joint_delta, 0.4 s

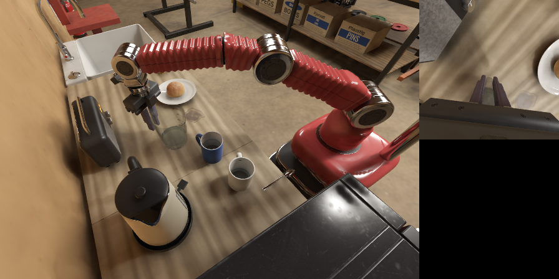R joints 31 58 37 0 85 27, 674 -393 52, 0 0 -100, -85 -52 0, 22. Camera 723 177 618, -28 -54 -79, -86 50 -4

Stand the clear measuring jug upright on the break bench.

R500502498500501501520
